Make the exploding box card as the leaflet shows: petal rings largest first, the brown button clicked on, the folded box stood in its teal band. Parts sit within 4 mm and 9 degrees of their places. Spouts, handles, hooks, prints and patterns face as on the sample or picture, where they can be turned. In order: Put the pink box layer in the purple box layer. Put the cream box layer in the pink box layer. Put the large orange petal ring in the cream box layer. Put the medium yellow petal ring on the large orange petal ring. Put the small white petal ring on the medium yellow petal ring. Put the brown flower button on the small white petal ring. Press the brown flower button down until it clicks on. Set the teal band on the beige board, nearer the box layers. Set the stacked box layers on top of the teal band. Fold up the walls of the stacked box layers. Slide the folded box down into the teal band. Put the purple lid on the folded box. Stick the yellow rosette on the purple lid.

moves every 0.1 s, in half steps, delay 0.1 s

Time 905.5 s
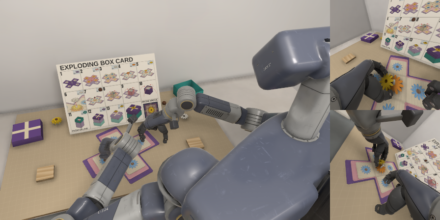C540 R492687428500600500401500517072t515503624i524590625m507590625r490541566l479539559e590665432 L457693419517589542594497467047t515484625i524422626m506422625r490460565l479461558e446651313

L506480507467514515500
L506480507467512517500
L507482509469512517500
L510488512475512515500
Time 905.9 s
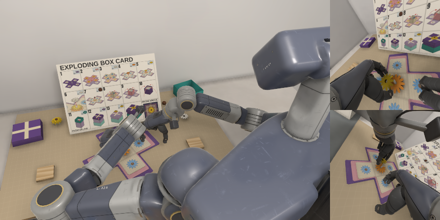C540 R492687428500600500401500517072t515503624i524590625m507590625r490541566l479539559e590665432 L457689420509598518591499458047t515484625i524422626m506423625r490460565l479461558e441639328

L512492515478512512500
L514496519484510509500
L514498519488506508500e506484544
L510498512493504504500e504484528
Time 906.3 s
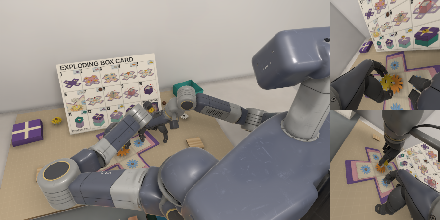C540 R492687428500600500401500517072t515503624i524590625m507590625r490541566l479539559e590665432 L459688423502600503587500451047t515484625i524422626m506423625r490460565l479461558e441633339

L505498505497502503500e502492514
hold
hold
L502498499
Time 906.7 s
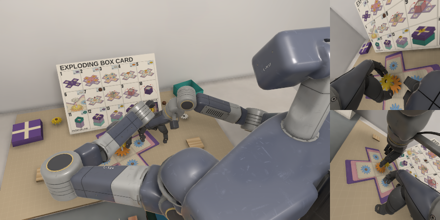C540 R492687428500600500401500517072t515503624i524590625m507590625r490541566l479539559e590665432 L460688424500600500586500450047t515484625i524422626m506423625r490460565l479461558e442631344

hold
hold
L504500499
L504504501
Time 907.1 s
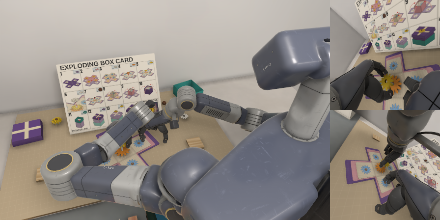C540 R492687428500600500401500517072t515503624i524590625m507590625r490541566l479539559e590665432 L460688424500600500586500450047t515484625i524422626m506423625r490460565l479461558e442631344

L504510501
L504512499
L502512499
L502508499
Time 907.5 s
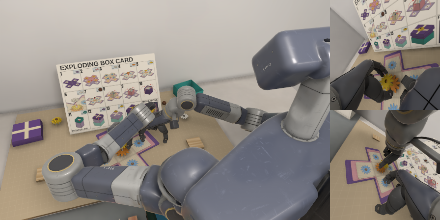C540 R492687428500600500401500517072t515503624i524590625m507590625r490541566l479539559e590665432 L460690425500600500586500450047t515484625i524422626m506423625r490460565l479461558e442632344

L502504499
L502502499
hold
L501500498
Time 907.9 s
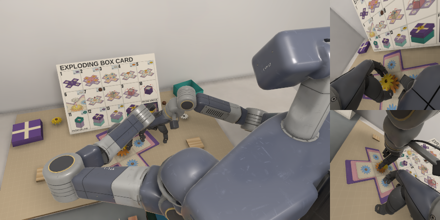C540 R492687428500600500401500517072t515503624i524590625m507590625r490541566l479539559e590665432 L460691425500600500586500450047t515484625i524422626m506423625r490460565l479461558e442633344

hold
hold
hold
L502506499
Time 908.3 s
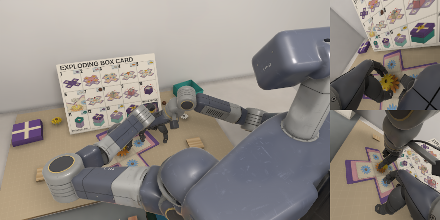C540 R492687428500600500401500517072t515503624i524590625m507590625r490541566l479539559e590665432 L460691425500600500586500450047t515484625i524422626m506423625r490460565l479461558e442633344

L502512499
L502516499
L502514499
L503510497
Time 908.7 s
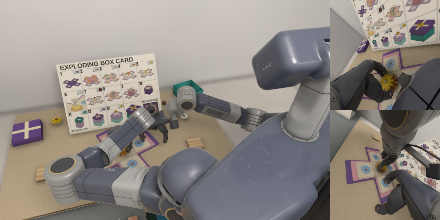C540 R492687428500600500401500517072t515503624i524590625m507590625r490541566l479539559e590665432 L460694425500600500586500450047t515484625i524422626m506423625r490460565l479461558e443635344

L503506497
L502504499
hold
hold
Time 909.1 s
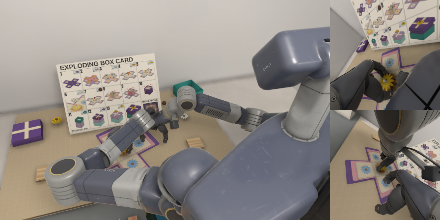C540 R492687428500600500401500517072t515503624i524590625m507590625r490541566l479539559e590665432 L460696425500600500587500450047t515484625i524422626m506423625r490460565l479461558e443636344

hold
hold
hold
Lt500501500
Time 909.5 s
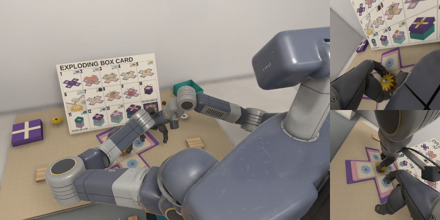C540 R492687428500600500401500517072t515503624i524590625m507590625r490541566l479539559e590665432 L460696425500600500586500450047t515484625i524422626m506423625r490460565l479461558e443636344

Lt500502500i500498500m500498500
Lt500503500i500497500m500497500
Lt500504500i500495500m500495500
Lt500505500i500495500m500495500
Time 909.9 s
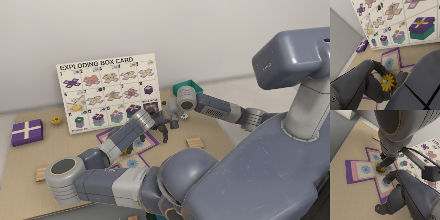C540 R492687428500600500401500517072t515503624i524590625m507590625r490541566l479539559e590665432 L460696425500600500586500450050t515486625i524420626m506421625r490460565l479461558e443636344

Lr500500501l500500501
Lt500502500
hold
hold
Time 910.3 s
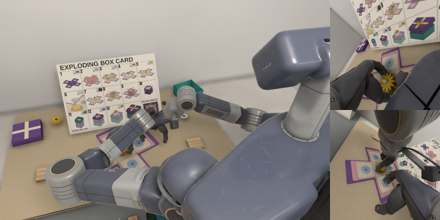C540 R492687428500600500401500517072t515503624i524590625m507590625r490541566l479539559e590665432 L460696425500600500586500450060t515491625i524416626m506416625r490460566l478461559e443636344

L501482498
R504496501t500505500i500496500m500496500 L501464498e496478501
R511486511500502500500t500512500i500488500m500488500 L497450497e493468496
R522476527i500495500m500495500l500500499 L487446491500502500500
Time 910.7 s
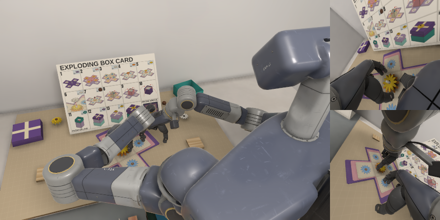C540 R493686429500600500401500517067t515506624i524587625m507588625r490541566l479539559e590665432 L460691424500600500586500450060t515491625i524416626m506416625r490460566l478461559e442634344

R537472550500502500500t500501500i500499500m500498500l500500501 L458456476500504500500
R553472572t500499500i500499500m500499500l500500501 L427470462500506500500e484478426
R560480583500502500500t501515498i499490499m500491499r500500499l500500499 L411476456500508500500
R564490588500504500500t500502500i500497500m500497500r500500501l500500499 L411480454500510500500
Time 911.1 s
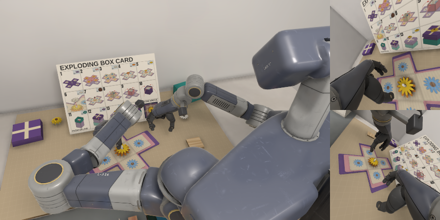C540 R501681441500600500402500519055t515512624i524582625m507582625r490541566l479539560e596664435 L448683419500600500585500447060t515491625i524415626m506416625r490460566l478461559e440628334

R564498590500504500500t500510499i500495500m500494500r500499500 L415482455500508500500e500492423
R564500590500504500500t499495501i500502501m500501501r500500501l500500501 L425484461500506500500e502488439
R564504590i500501500 L442488468501506502500e504492453
R564512588502502499500 L459492478
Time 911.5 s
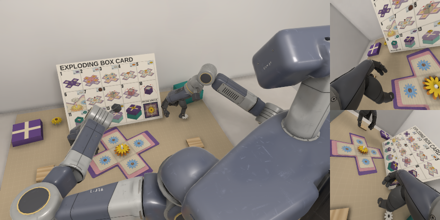C540 R515680461500600499402500521043t515519624i523577626m507577625r490540566l479539559e606663436 L430679410500600500581500442060t515491625i524415626m506416625r490460566l478461559e439626317

R557526580502504499500 L478494487500502500500
R549540565e524508497 L490496492
R533544543e516510498
R517540522
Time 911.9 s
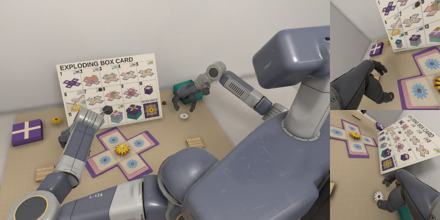C540 R526686476500600500403500523047t515516625i524578625m507578626r490540566l479539560e613663435 L425679408500600500580500440060t515491625i524415626m506416625r490460566l478461559e440626312

R508528506
R502514499
hold
R501502498
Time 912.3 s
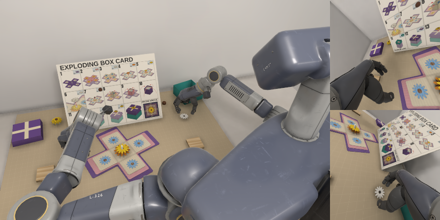C540 R528692479500600500403500523047t515516625i524578625m507578626r490540566l479539560e614666434 L425678408500600500580500441060t515491625i524415626m506416625r490460566l478461559e440626312

hold
hold
hold
R498510501500502500500
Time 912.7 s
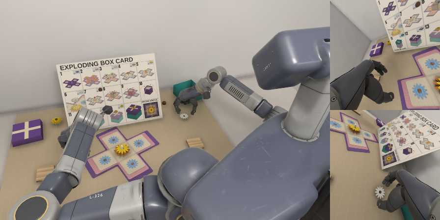C540 R528693479500600500403500523047t515516625i524578625m507578626r490540566l479539560e614666434 L425678408500600500580500441060t515491625i524415626m506416625r490460566l478461559e439626312

R495524504
R497530503
R500524500
R501514498
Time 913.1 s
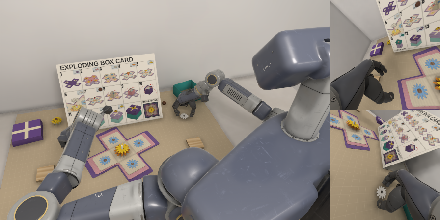C540 R527698480500600500403500524047t515516625i524578625m507578626r490540566l479539560e613667433 L425678408500600500580500441060t515491625i524415626m506416625r490460566l478461559e439626312

R502504499 L501498498
hold
Rt500505500i500496500m500495500
Ri500495500m500494500
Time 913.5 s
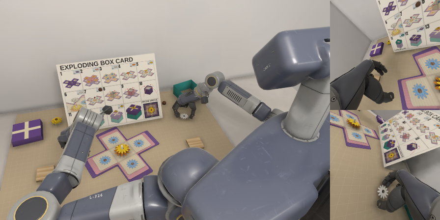C540 R527699480500600500403500524047t515516625i524578625m507578626r490540566l479539560e613668432 L425678408500600500580500441060t515491625i524415626m506416625r490460566l478461559e440626312

Rt500505500i500495500
Ri500499500m500499500r500500499l500500499
Rt500502499m500499499
R501500498t500502499i500499500r500500498
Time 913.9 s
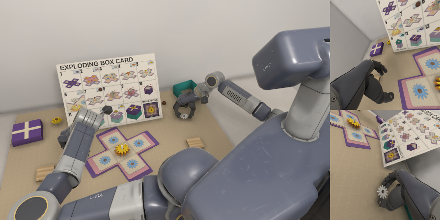C540 R527699480500600500403500524038t515521625i524574625m507573626r490540566l478539559e613668432 L425678408500600500580500441060t515491625i524415626m506416625r490460566l478461559e440626312

R501502498m500498500
Rt500502500l501500499
R502500499
hold
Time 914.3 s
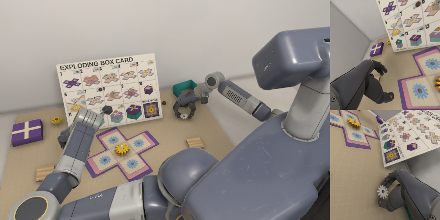C540 R527699479500600500403500524037t515521624i524573625m507572626r490540564l479539558e613668432 L425678408500600500580500441060t515491625i524415626m506416625r490460566l478461559e440626312

hold
R502482499
R499464496
R485450483501498502500
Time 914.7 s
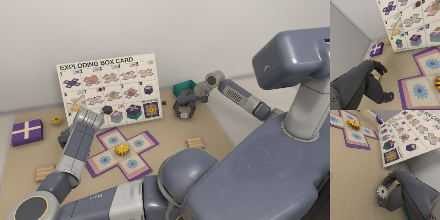C540 R527697480500600500403500524037t515521624i524573625m507572626r490540564l479539558e613668432 L425678408500600500580500441060t515491625i524415626m506416625r490460566l478461559e440626312

R469444469500494500500
R448442456500490500500e470466525
R435446443498488501500t500501500
R428458435500486500500
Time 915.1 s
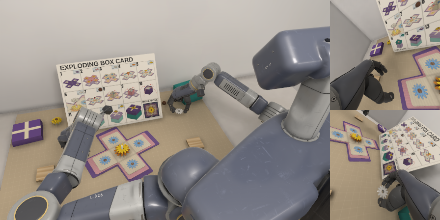C540 R520687474500600500402500520037t515521624i524573625m507572626r490540564l479539558e609663436 L425678408500600500580500441060t515491625i524415626m506416625r490460566l478461559e440626312

R423472432500486500500
R421486431500486500500
R421494431500484500500
R421498431501484502500r500500501l500500501e437482497
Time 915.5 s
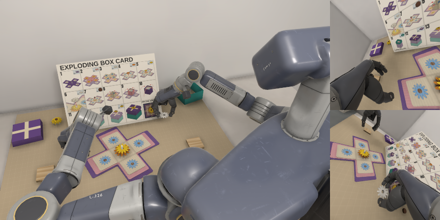C540 R500680458501600500400501508037t515521625i524573625m507572626r490540564l479539558e597658438 L425678408500600500580500441060t515491625i524415626m506416625r490460566l478461559e440626312

R418500429499486502500e436480495
R420500429501486502500
R420498429500484500500
R421498431500484500500
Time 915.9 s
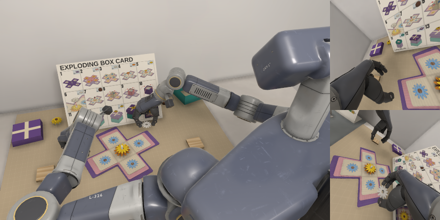C540 R482680442500600500400500496037t515521625i524573625m507572626r490540565l479539559e583654437 L425679408500600500580500441060t515491625i524415626m506416625r490460566l478461559e440626312

R421500431501486502500
R426504435501488502500
R437510443501488502500
R461522463501492502500
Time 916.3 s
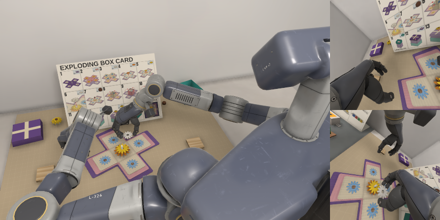C540 R464681428501600500401501486037t515521625i524573625m507572626r490540565l479539559e566650431 L425678407500600500580500441060t515491625i524415626m506416625r490460566l478461559e440626312

R485532483e488504487
R499528496e499506496
R502514499
R504504499
